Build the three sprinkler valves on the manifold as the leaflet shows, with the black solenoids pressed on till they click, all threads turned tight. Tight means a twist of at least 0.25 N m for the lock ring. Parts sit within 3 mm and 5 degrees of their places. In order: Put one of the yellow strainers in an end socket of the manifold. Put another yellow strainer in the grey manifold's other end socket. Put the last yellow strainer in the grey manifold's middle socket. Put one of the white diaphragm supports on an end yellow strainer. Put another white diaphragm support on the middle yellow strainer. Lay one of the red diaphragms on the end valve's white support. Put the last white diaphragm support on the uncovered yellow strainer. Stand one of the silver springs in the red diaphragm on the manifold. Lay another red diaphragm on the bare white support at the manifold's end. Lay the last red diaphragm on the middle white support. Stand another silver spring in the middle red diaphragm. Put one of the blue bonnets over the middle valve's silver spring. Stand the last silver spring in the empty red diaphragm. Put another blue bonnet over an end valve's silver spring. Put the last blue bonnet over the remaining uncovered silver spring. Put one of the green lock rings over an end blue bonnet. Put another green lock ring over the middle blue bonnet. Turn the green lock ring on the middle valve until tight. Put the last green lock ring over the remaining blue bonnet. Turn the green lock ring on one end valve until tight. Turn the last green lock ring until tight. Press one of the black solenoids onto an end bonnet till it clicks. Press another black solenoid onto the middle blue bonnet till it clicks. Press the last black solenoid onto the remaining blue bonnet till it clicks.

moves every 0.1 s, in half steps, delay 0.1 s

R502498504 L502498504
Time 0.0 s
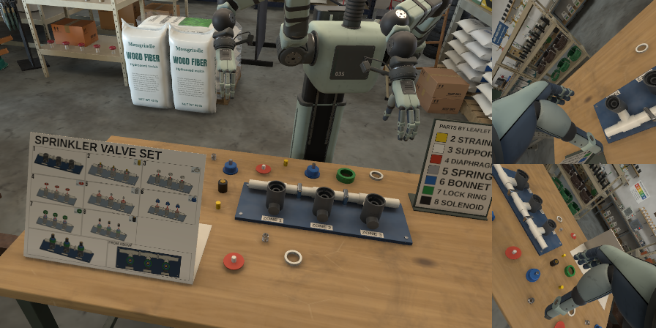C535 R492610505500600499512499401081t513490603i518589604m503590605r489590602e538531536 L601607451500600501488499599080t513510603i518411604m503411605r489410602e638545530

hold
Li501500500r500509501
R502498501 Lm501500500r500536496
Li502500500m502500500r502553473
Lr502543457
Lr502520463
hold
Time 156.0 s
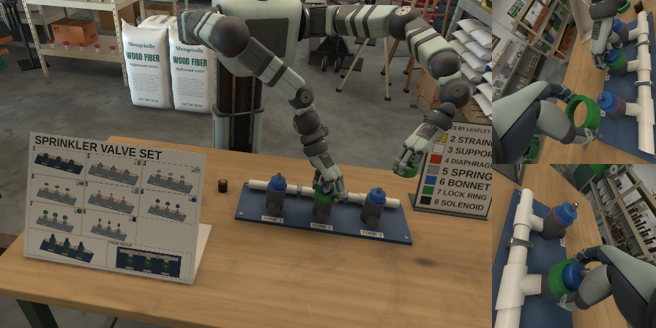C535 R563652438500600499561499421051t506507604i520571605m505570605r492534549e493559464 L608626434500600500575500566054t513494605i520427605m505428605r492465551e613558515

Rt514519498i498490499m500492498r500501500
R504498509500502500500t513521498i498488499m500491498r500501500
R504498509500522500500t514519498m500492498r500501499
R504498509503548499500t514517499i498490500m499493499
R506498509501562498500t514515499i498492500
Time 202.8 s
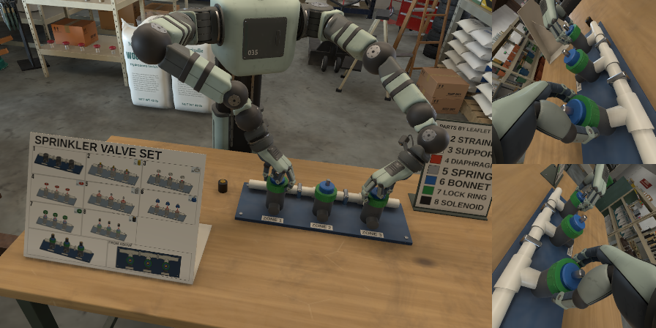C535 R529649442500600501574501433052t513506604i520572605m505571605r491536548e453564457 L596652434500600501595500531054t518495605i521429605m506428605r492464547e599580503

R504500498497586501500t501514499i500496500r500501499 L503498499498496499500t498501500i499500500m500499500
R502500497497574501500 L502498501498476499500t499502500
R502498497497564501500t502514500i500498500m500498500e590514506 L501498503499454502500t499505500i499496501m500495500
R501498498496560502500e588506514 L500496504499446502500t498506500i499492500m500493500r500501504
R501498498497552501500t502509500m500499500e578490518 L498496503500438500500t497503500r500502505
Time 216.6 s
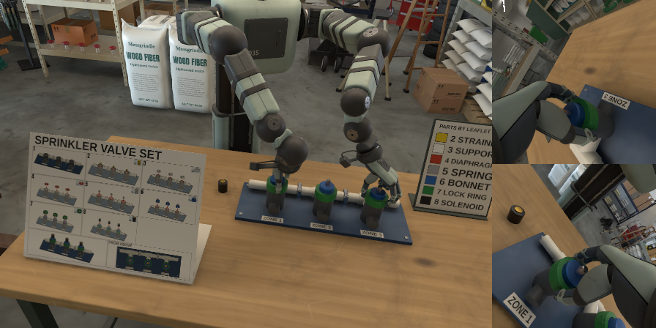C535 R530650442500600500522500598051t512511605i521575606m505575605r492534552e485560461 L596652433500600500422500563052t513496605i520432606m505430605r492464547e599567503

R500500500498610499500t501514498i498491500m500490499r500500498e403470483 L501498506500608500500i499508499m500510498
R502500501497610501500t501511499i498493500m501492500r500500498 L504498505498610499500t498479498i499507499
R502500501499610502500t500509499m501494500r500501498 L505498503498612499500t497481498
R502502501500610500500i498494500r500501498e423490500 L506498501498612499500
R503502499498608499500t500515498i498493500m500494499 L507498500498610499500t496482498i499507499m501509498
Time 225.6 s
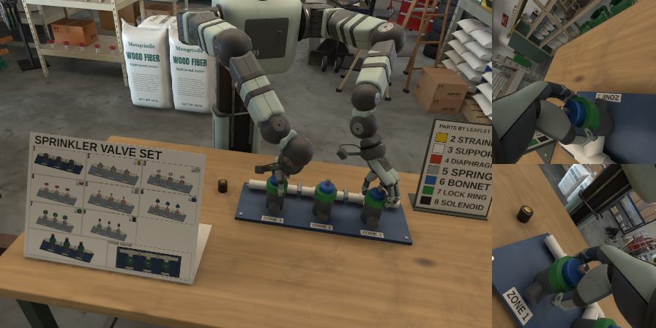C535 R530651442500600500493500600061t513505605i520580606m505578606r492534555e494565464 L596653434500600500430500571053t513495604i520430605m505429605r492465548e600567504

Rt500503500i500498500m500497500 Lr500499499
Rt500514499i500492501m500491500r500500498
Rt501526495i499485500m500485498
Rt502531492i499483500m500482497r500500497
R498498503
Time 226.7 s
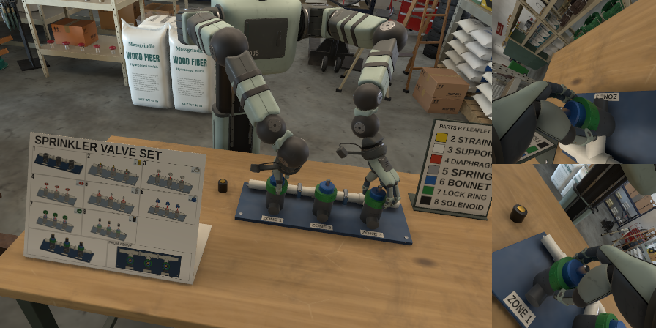C535 R530651442500600500518500598052t513511604i520576605m505575605r492534550e489562462 L596653433500600501450499586052t513496604i520431605m505430605r492464547e606564507

R499500502499608502500t500504500i499497500m500495500 L503498502498608499500
R501500503499610502500t501506500r500501499e403470485 L503498502498612499500t498485499i499505500
R501500503498608499500t501513499i499495500m500494500r500501499 L502498501498612499500
R500500500498606499500t501520497i499493500m500492499 L503498499498610499500
R502500501500608500500t502523497i500493501m500491499r500501499 L506498499497610501500
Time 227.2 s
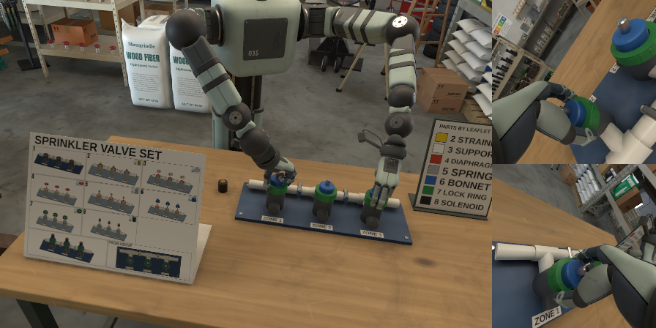C535 R529651442500600500593500536052t513509604i520574605m505573605r492535548e464554459 L596653434500600501547499589053t514496604i520430605m505430605r492464547e613565513

R503500502498594499500i500492500 L506498499497596501500
R504500500498570499500t502519497i499493500 L504498500498574499500t496484499m501506500
R504500500500556500500t502518498i499494500m499492499 L504498498498560499500
R504500500499552502500t502517498i499495500m499493499e498502499 L504500498498554499500
R506500499497560501500t502515498i500496500m500495499 L503500499498542499500t497491500i499504500m499504500
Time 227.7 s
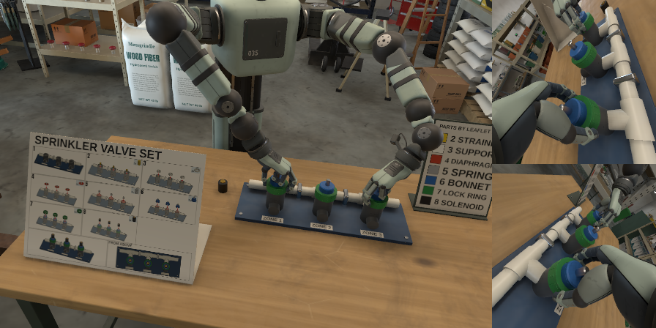C535 R529651442500600500595500468052t513508605i520574605m505572605r492536547e457552459 L596653434500600500592500539053t516495605i521429605m507429606r492464547e602577505

R506502499497578501500 L503498499t499500500i500501500m499501500
R506502499499590502500t502514499i500497500 L503498499500506500500t499501500i499500500m499500500
R506502499499592502500t502515499 Lt499501500m500499500
R504500498497590501500t502516499i499496500m499495500 L501500503500500500500t499501500i499500500
R505498496496578502500t502519498e593516510 L500500504500484500500t500502500i500499500m500498500
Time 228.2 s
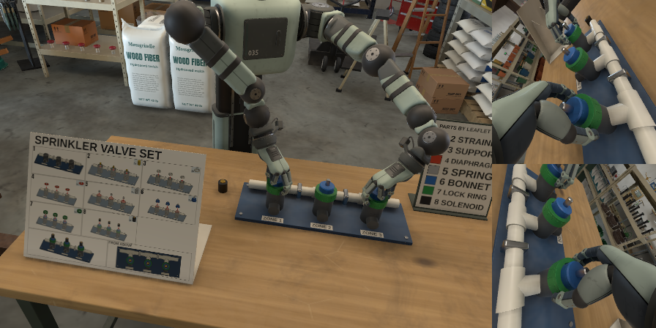C535 R529651443500600501544501410052t513507604i520573605m505572605r492536547e473551460 L597653433500600500595500531056t515496605i520427605m506428606r492464547e598581503

R505498496496566502500t502521497 L500500504500462500500t500505500i500496500m500495500
R503498495497558501500t502521497i500496500m500495499 L498498503500450500500t499505500i500492500m500493500r500501504
R503498495497556501500t503518498i500497500m500496499 L498496503500446500500t498503500
R503498495497538501500t502508500i500499500m500498500 L497496501499430502500i499497500r500500505e545462537
Rt501500500i500501500m500501500 L498498499499408502500t498499500i499501500r500501505
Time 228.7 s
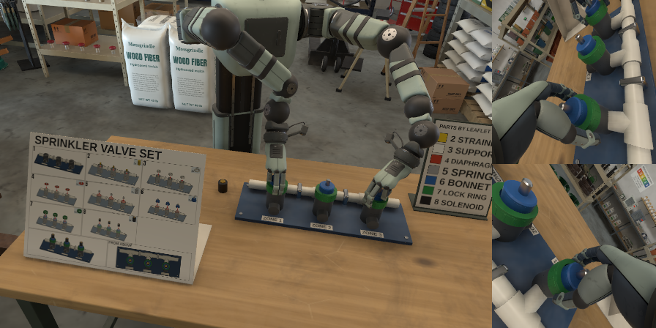C535 R530651443500600500495500400053t511506604i520572605m504571605r492536547e489555463 L597653434499600500570500572068t514501605i520420605m506421606r492465551e610568510

Rt501500500 L497498501500396500500i500501500
R499500497t502501500i500502500m500501500 L497498501500392500500i500501500r500501503
R498500499502472501500t502501500i500502500m500502500 L497498501500396500500e493498493
R498502499502434501500t502500500i500503500m500503500 L497498501500400500500
R496502500502412501500t501497500i500506500m500506500r500499501 L496500500500402500500t500497500i500503500m500503500
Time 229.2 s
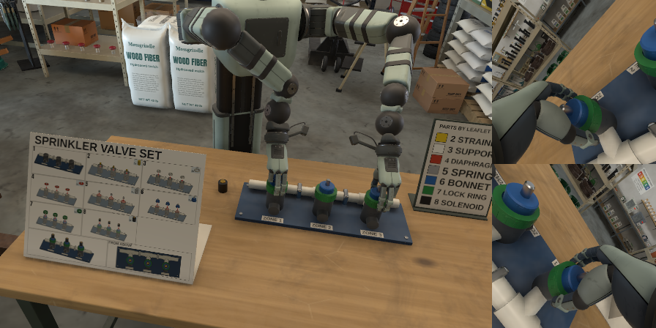C535 R531651442500600500517500402059t513502604i520574605m505573605r492536547e483553461 L597653434499600500479499598067t513501605i520421605m506421606r492466555e612564513

R493502500503410499500t500496500i500505500m500506500r500499504 L495498497501406498500t500496500i500504500m500504500
R494500501501410498500m501504500r500499504 L496500500501418498500t500496500i500504500m500504500
R499498502501406498500t500499501r500499505e413506493 L497500501498452499500t500501500i500504500m500505500
R503498502501404498500r500499504 L501500503500484500500i500504500m500505500
R505498503501400498500t500501500r500499504 L502500504500496500500t501500500i500499500m500501500
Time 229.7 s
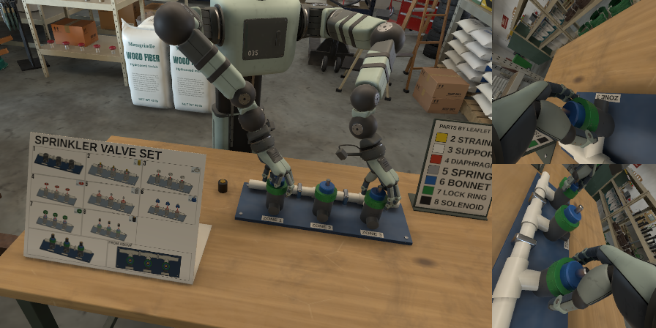C535 R529651442499600500585501448068t513498605i520579605m505579605r492534553e460551459 L596653433500600500430500571059t512499605i520427605m506427606r492466555e601567504

R503498502501394498500 L502500504t501490500i500503500m499503499
R500498500502394497500 Lt500499500i500501500m500501500
R499498502502394497500 Lt500497500m500502500
R499498502501396498500 Lt500483500i500506500m500508499r500500499
R502498501500396500500 Lt502468496i499513499m499515497r500500497
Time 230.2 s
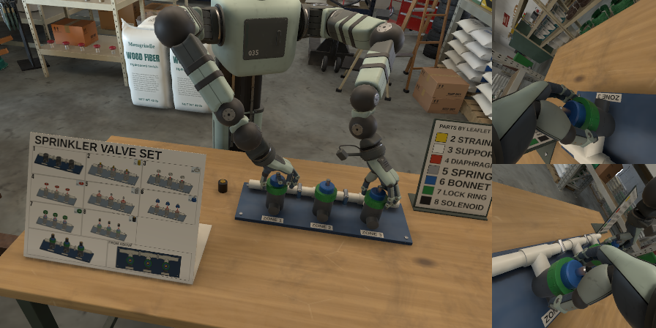C535 R530651442501600500591500543067t513499604i520579605m505579605r492533555e466554458 L597653433500600500429500571054t513496605i520429606m505429605r492466555e600567503

R501498503500396500500 Lt502464493i499515498m499517495
R501498503502396501500t500502500i500499500m500498500 Lt502467494m500516496
R499498502502398501500t500506500i500496500m500495500 Lt501469494r500500498
R500498504502402501500i500496500m500495500 Lt501473496i499511499m501514497r500500498
R500498504500436500500t500506500i501500500m500499500 Lt501475496i499509499m500513497r500500498
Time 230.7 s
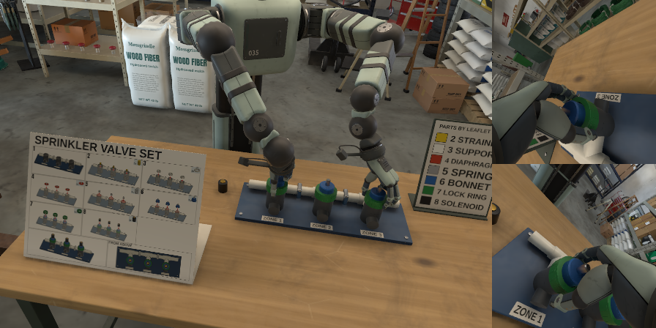C535 R530651442500600500516500599060t513504604i519578605m505576605r492533555e489563462 L596653434500600500430500571051t513495605i520431605m505430605r492466551e600567503

R498498503500476500500t500503500i500499500m500499500 Lt500479498i499507499m500511498r500500498
Rt500513500i500494501m500494500r500501499 Lt499482498i499506499m500509498r500500498
Rt501524497i499486500m500487498r500500498 Lt499484499i499505500m500508499r500499498
Rt502533492i499481499m500482496r500500497 Lt499486499i499504500m500507499r500499498
Rt502528494i499484499m500484497 L501498503500508500500
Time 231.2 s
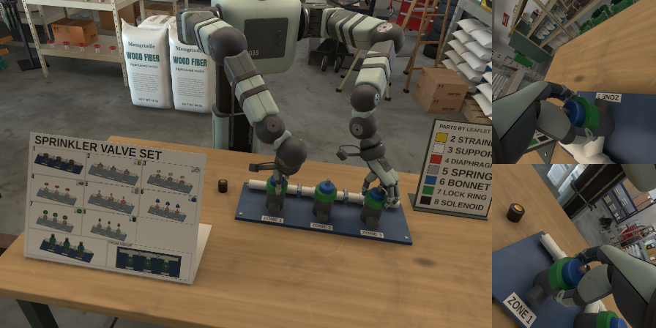C535 R530651442500600500505500600051t513511605i520575606m505574605r492534553e492564463 L597653434500600500430500571052t514496605i520431605m505430605r492465548e600567503

Ri499483499m500483497r500500498 L502498501501546498500t499487500i499504500r500499499e538494526
Rt502524495i499485499m501485498r500500498 L501498503501586498500
R499498502t501518497i499488500m501488499r500500498 L502498504498606499500t499486499
Rt501514498i499491500m501491499r500500498 L502498504498610499500t499481498i500506499m500508498
Rt501511499i499493500m501492499r500500498 L502498501498610499500t498478498i499507499m500510498e528512524
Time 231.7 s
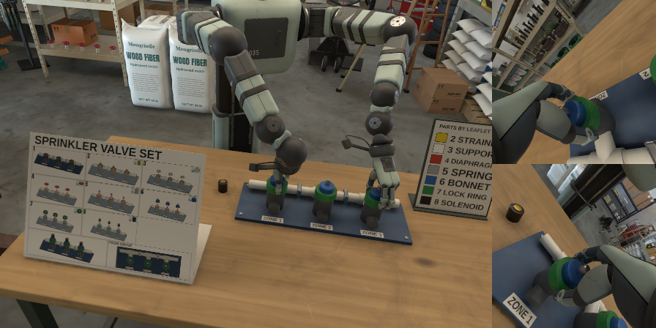C535 R530651442500600500505500600052t513510605i520575606m505574605r492534550e492564463 L596653434500600500495500600052t515495605i520430605m505430605r492464547e613563513

Rt501509499i499494500m501494499r500501498 L503498499498610499500t497480498m500510498
Rt501508499 L503498499498610499500t496482499i499506500m500509499
Rt501511499i499493500m500493499r500501499 L503498499498606499500t495484499m500508499
Rt501516498i499490500m500490499r500501499 L503496499498586499500t494486499i500505500m500507499
Rt501519498i499489500m500489499 L504498498498564499500
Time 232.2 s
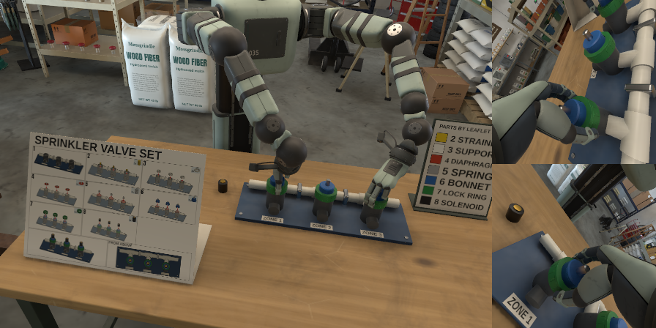C535 R530651442500600500505500600052t513510604i520575605m505574605r492535548e492564463 L596653434500600500579500562052t516495605i520430605m506430605r492464547e609570509

Rr500501499 L504498498500554500500
Rt502519497 L504498498500550500500t494487499
R497500501500528500500t502525495i498485500m500485498 L503498499498534499500t498495500i499503500m500504500
R497500501500566500500t502526494i498485499 Lt501501500i500501500m500501500
R497500501500588500500 Lt501502500i500501500m499500500
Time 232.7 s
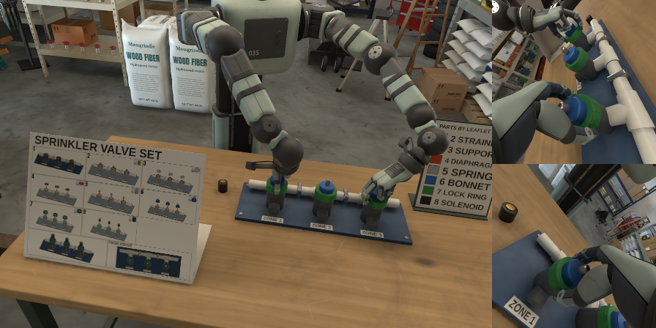C535 R530651442500600500528500596051t513510605i520575606m504574605r492536547e486561461 L597653433499600500595501531054t516495605i521427605m506428606r492464547e599581503

R499500502500592500500t502525495e419474483 Lt500502500i500501500m500499500
R501500503500580500500t502523496i498486500m501487498 L498498503501484498500t500502500i499500500
R501500503499562502500t502520497i498488500m501489498 L498498503500462500500t500503500i499499500m500498500
R501500503499552502500t501517498i499490500m501491499 L499496506500450500500t499505500i499494500m500494500r500501501
R501500503498552499500t500514498i499491500m501492499 L499498506499446502500t498505500m500493500r500501504
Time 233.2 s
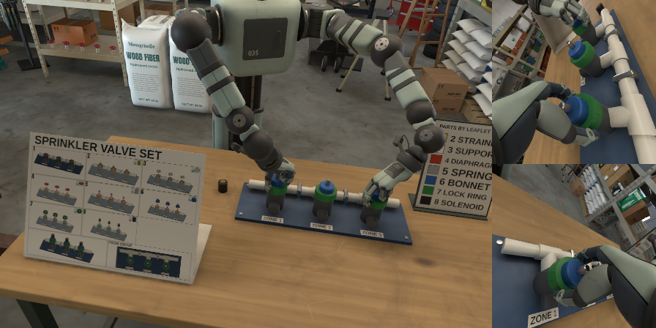C535 R530651442500600500583500556052t514509605i520574606m505573605r492536547e469555458 L597653433500600500585500552060t516499605i521425605m506426606r492464547e606572507

R501502503498566499500i499493500m500493499e450498497 L498498503499430502500t498502500r500502505
R501502503500582500500t500518498i498492500 L499498502500410500500t498500500r500501505e541474537
R501500503499590502500t501522497i498491500m500492499 L497496501500402500500r500501504
R502502501499592502500t501524497m500491499 L500498500499400502500t499499500r500500503
R503502502497588501500t502525496i499490500 L503500499499400502500
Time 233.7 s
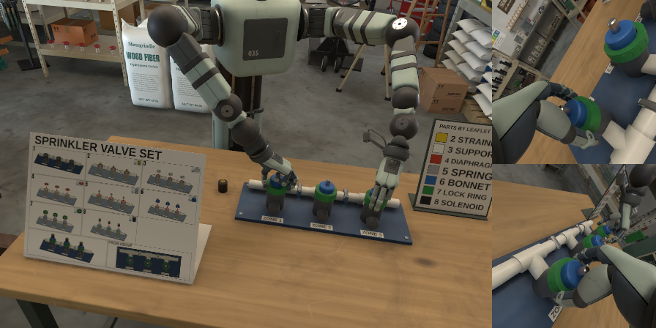C535 R529651442500600500599500484052t513508604i520573606m505572605r492536547e457553459 L596653434499600500521500598067t513501605i520421605m506421606r492466554e615565515

R504500500497582501500m500491499 L503500499500400500500i500501500m499501500r500500501
R503502499500580500500t502524496e527502498 L501500498500400500500t499496500i500505500m499504500
R503500499500576500500 L500500500500404500500t500495500
R506500499497550501500 L500500500500436500500i500505500m500504500
R506500499t502523497i498492500m500492499 Lt500496500i500505500m500505500
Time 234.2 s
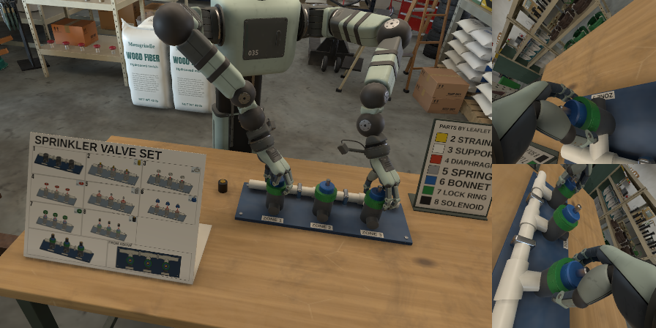C535 R529651442500600500568500427052t513507604i520572606m505571605r492536547e464552459 L597653434500600500442500581059t513497605i520426605m505424606r492466555e604566506

Lt499500500
R504500498500500500500 Lt500496500i500501500m500501499
Lt501485500i499505500m500505499r500500499
Rt503526496 Lt502471497i499511499m500511498r500500497
Lt502466494i499515498m500513497
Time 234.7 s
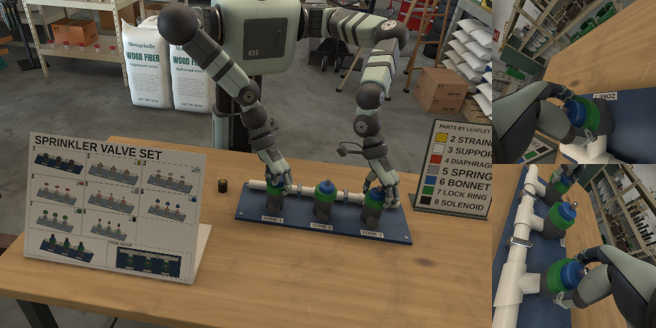C535 R529651442500600500567499426052t513507605i520572606m505571605r492536547e464552459 L597653434500600500441500580052t513495605i520431605m505429605r492466554e604566506

L502500501500512500500e512506507
L503500499500538500500t502467493i498516498m500515497r500500498
L503498499498560499500t502469494i498515498m500514497r500500498
L503498499498568499500t501472495i499513498m500512498r500500498
R504500498500514500500 L503498499498570499500t500474496i499512499m500510498r500500498
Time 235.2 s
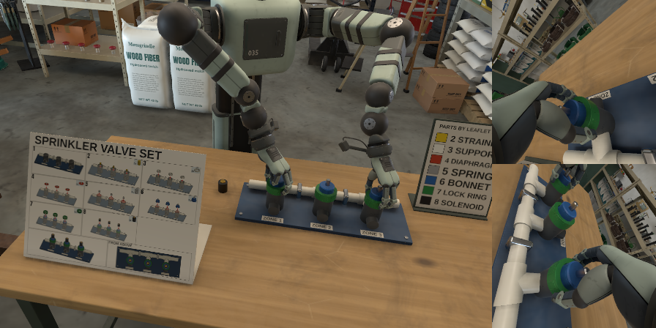C535 R529651442500600500567499426052t513507605i520572606m505571605r492536547e464552459 L596653434500600500474500597051t514494605i520431605m505430605r492466551e611564511

R504500498500540500500 L503498499498576499500t499477497i499510499m500509499r500500498
R504500498499558502500t502525496 L503498499498580499500t499479497i499509499m500508499r500499498
R504500498499566502500 L503498499498582499500t499481498i499509499m500507499
R505500496499554502500 L503498499498566499500t498482498i500508499r500499499
R505498496497528501500e535512505 L503498499500534500500t496482498r500499499
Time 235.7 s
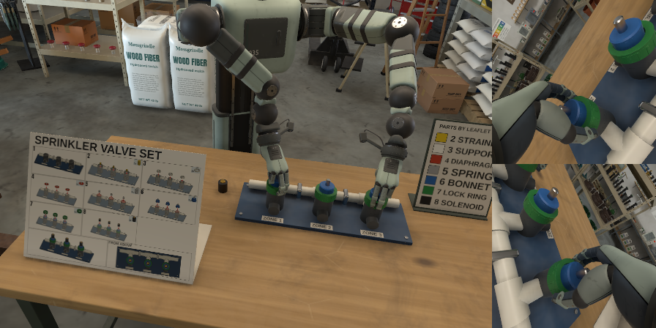C535 R529651443500600500527500404052t511507604i519572606m505571605r492536547e479553461 L597653434500600500541500591051t517494605i520430605m505430605r492465548e613565514

R502498497498510499500 L501498498500512500500t494482498m501506499
Rt506524497
Lt492482498r500499499
R502500497499508502500 L501498498497514501500
R502500497499524502500 L501498498498540499500t491482498
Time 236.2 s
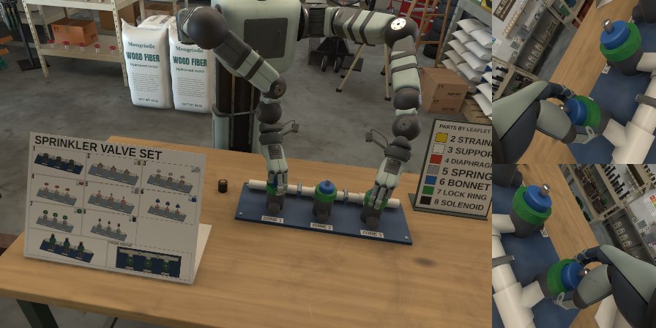C535 R529651443500600499521499402052t511506604i519572606m505571605r492536547e481554461 L597653434500600500548500588051t517494605i520430605m505430605r492464547e613565513

R503498495500536500500 L501498498500562500500
R503498495500540500500 L503498499500570500500t489482498
R502498497500534500500t508523497i499494499m500494499 L503498499498558499500
R502498497500520500500t511523497m499494499 L500498500498532499500
Rt513523497i499496499 Lt483482498i501511500m502507499
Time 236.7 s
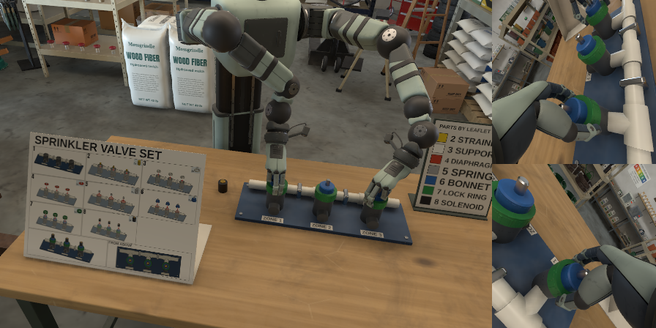C535 R529652443500600500494500400051t507507604i520571605m506570605r492536547e489556463 L596653434500600501581500558050t522493605i520429605m504430605r492464547e607571508

Rt514521498m499495499
Rt515519498i498497500m499496499
Rt508511500i499498500m500498500 Lt491490499i500505499m501504499
R505498496500500500500t500501500i500499500m500499500 L503498499498502499500t499499500i500500499m500501500
R505498496500498500500t499500500i501500500m500501500 Lt501500500i500499500m499500500
Rt499500500i500501500 Lt499500500i500498500m499499500
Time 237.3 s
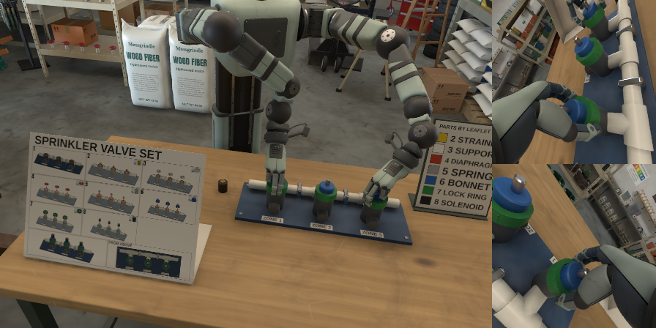C535 R529652443500600500495500400054t507504604i519571605m505570605r492536547e489556463 L596653434500600500581500559052t524494604i521429605m504429605r492464547e607570508

Rt501501500i500502500m500502500 L502498501500502500500t498501500
Ri500502500m500502500 Li499499500m500499500
R502500501500482500500t502499500i500505500m500505500 L499498502t498504500i499496500m500496500
R501500503502444501500t505495500i500507500m500508500r500499504 Lt494508500i499491500m501492500r500501504
R496500502502418501500t508496501i500505500m500506500r500498505 Lt493506500
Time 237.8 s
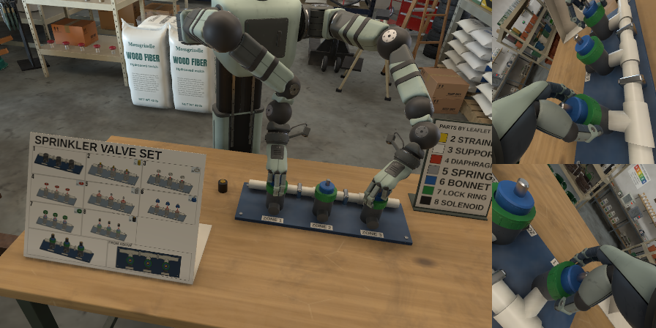C535 R530652442500600500507500400061t506501603i520575605m505575605r492536547e484554462 L597653433500600500581500558059t522497604i520425605m504426605r492464547e607570508

R494500501501410498500t507497501r500498506 Lt493503500i500496500r500501505
R496500502501410498500t503501501r500499504e393498486 Lt495500500i500501500r500501505
R498498503501410498500r500500503 Li500501500
R500498504501406498500t500503500i500497500m500498500r500500502 Lt498500500r500501503
R501498503502404497500t500505500i500494500m500495500 Lt499500500
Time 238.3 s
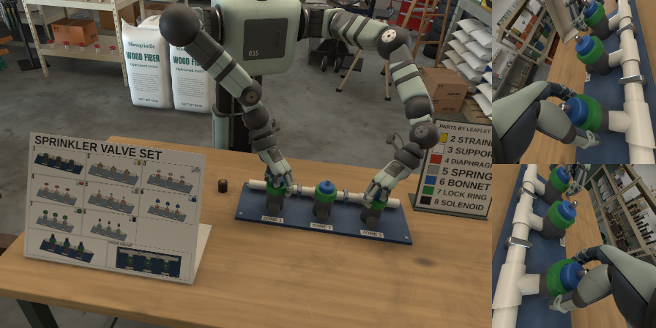C535 R529652442499600499578500437068t513499605i520579605m505579605r492534554e460552459 L597653433500600500582500558069t514502605i520420605m505420605r492466554e607570508

R502498501502412497500t500508500m500495500
R499498502501446498500t499504500i500494500m500495500
R499500502500480500500t499499500m500495500
R501498503t500510500i500495500m500496500
Rt501525498i499489500m500491499r500500498
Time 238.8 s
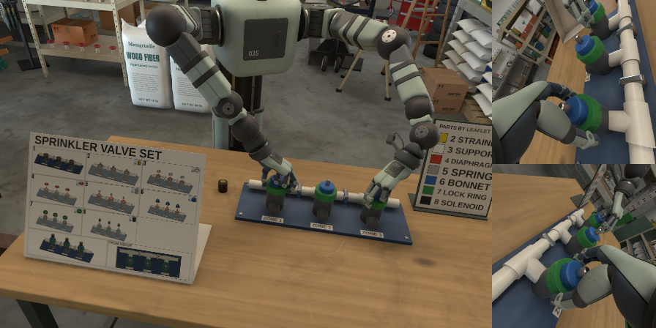C535 R530652442500600499599500483056t513503605i520572605m505572605r492534555e457553459 L597653433500600500582500558069t513502605i520420605m505420605r492466555e607570508

Rt502538493i499483499m500486497 L498494503
Rt503535493i499483498r500500497 L498486503
Rt503533493i499482498m500485497 L500472504
Rt503530494i498483498m500486497r500500498 L502448504
Rt503527495i498485498m500488497r500500498 L501428506
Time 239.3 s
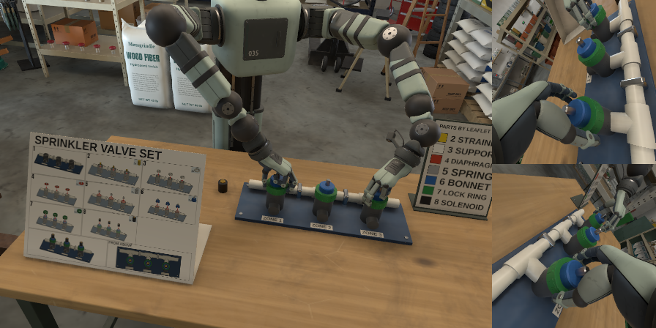C535 R529651442500600500599500483051t512507605i521571606m505570605r492534552e457552459 L597649433500600500582500558069t513502605i520420605m505420605r492466555e608566509

Rt503524496i498487498m500490498r500500498 L496416510500504500500
R501498503500502500500t503522497i499488499m500492498r500500498 L490418520500510500500t500498500i500503500m501502500
R501498503500508500500t503521498i499489499r500500498 L476436544500516500500t500494500i500506500m501506500e516450528
R501498503500520500500t503520498i499490499m500493499r500501498 L465458565500518500500t500491500i500509500m500509500
R501498503500546500500t504519498m500494499e501506498 L461472572500518500500t499490500i500506500m500510500
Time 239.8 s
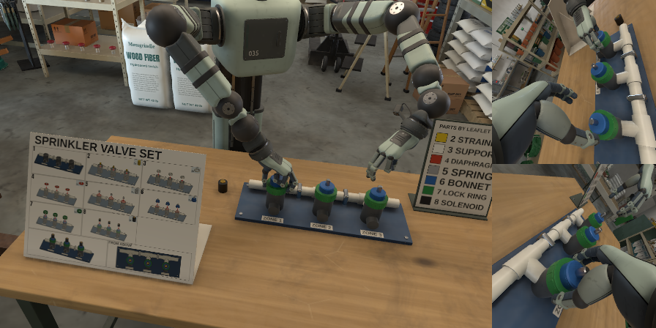C535 R530652442500600500598500479052t512506605i520571605m505570605r492534549e457552459 L593630439500600500586500551061t513498605i520424605m505424605r492466555e612550517

R499500502499570502500r500501499 L465480568500516500500t499496500i500506500m500505500
R499498502499580502500t507521498m499493499r500501499 L474486550502512501500t500496500i500505500m500504500
R502498501497574501500t510520499 L484492530502506501500t500497500
R502498501498544499500t514518499r500501499 Lt500499500i500501500m500501500
Rt516517499i497491500m500495499 Lt500492499i500505500m500505499r500500499
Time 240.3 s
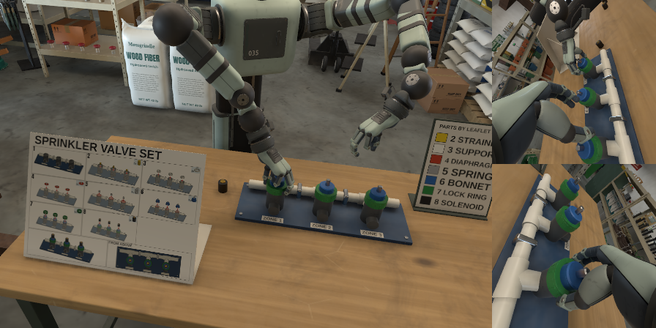C535 R529652442500600499570500428049t504507604i521570605m505568605r492536547e464552459 L586626452500600500591500541044t513490605i520432605m505432605r492466555e615543523

R502496504500506500500t517516499m500496499 Lt500499500i500501500m500501500r500500501
Rt516515500i497492500m500497500 Lt500495500i500503500m500503500r499500500
Rt514513500m500498500 Lt500502500i500498500m500498500r500500501
R507498507t514512500i498493499 Li500499500
Lm500498500
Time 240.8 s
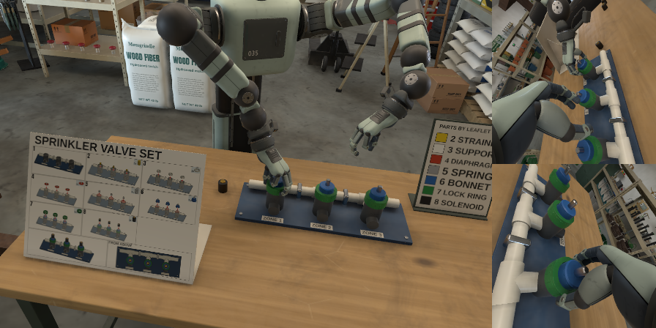C535 R529652441500600499567500426049t506507604i520570605m505568605r492536547e464551459 L586626452500600500591500541039t513486604i520434605m505434605r492466556e615543523

Rm499498500 L503500507
Rt515514499i498492499
hold
Rm500498499
Rt514513500i499493500
Rt513511500i499494500m500499500
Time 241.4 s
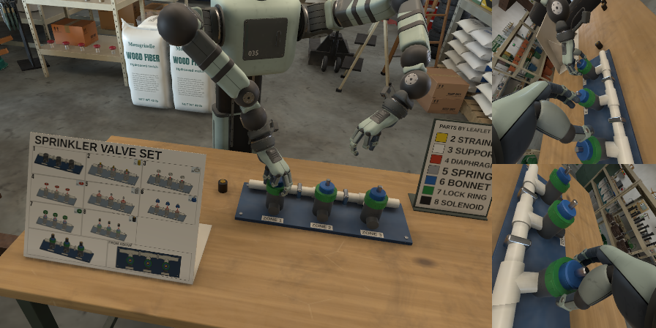C535 R529652441500600499567500426049t506507604i519570605m504568605r492536547e464551459 L586626452500600500591500541042t512488604i520434605m505433605r492466556e615543523

R506498506500518500500e517506499
R506498506500546500500e547508500
R507496507500564500500e572510504
R509496505500568500500
R510496506498552499500
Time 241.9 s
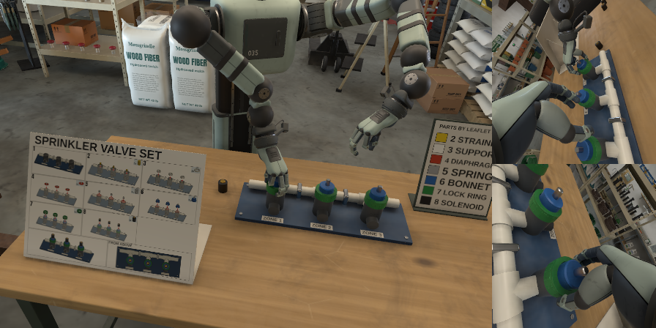C535 R528652441499600500534500406047t503508603i519569605m504567605r492536547e475553460 L586626452500600500591500541042t512488604i520434605m505433605r492466556e615543523

R515496507498526499500t515508501i500496500m501501500
R515496507t515504501i500498500m501502500
Rt512503501i500499500m501503500r500500501
Rt513507501i500497500m500501500r500499502
R510496504501512498500t514514500i500494500m500497500
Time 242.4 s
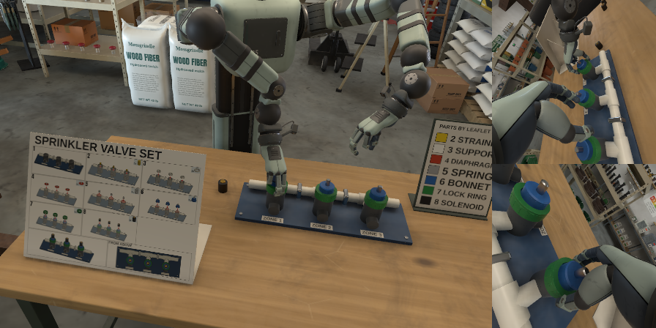C535 R529652442499600499523500403051t505506604i518570605m505569605r492536548e480554460 L586626452500600500591500541042t512488604i520434605m505433605r492466556e615543523

R510496504501528498500t516521499i500491499m500494499r499500500
R511496502498538499500t516522498i499490499m500494499r500501499
R511496502498542499500t518521498
R511496502498532499500t519518499i498492499m500497499
R515496502499516497500t518514500i499494500m500499500
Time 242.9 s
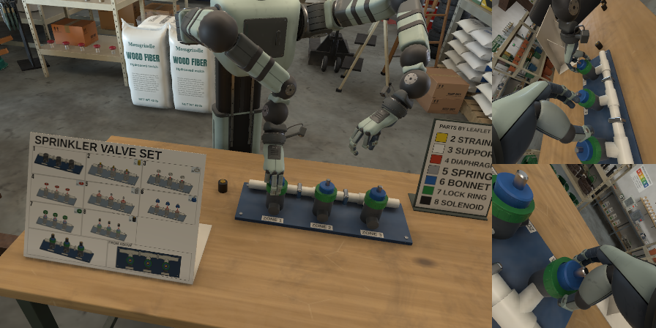C535 R528652442499600500496500400046t503509604i519568605m505566605r492536547e488556463 L586626453500600500591500541042t512488604i520434605m505433605r492466556e615543523

Rt516509500i499496499m500502500r500500499
Rt515506501i500497500m499502500
Rt511504501i500498500m499503500r499500500
Rt507502501i500499500m500501500r500500501
R513496501500500500500t501501500i500499500m501499500
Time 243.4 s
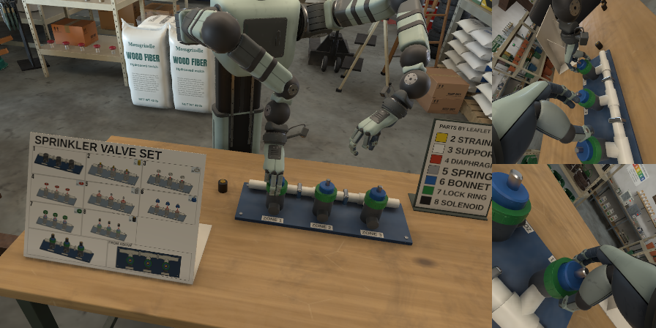C535 R528652442500600500495500400049t500507603i519569605m504569605r491536547e489556463 L586626452500600500591500541042t512488604i520434605m505433605r492466556e615543523

Rt502500500i500501500
Rm500499500
Rt502501501i500501500m501500500
Rt503501501i500502500m500501500
R500498500501476498500t504497501i500505500m500505500
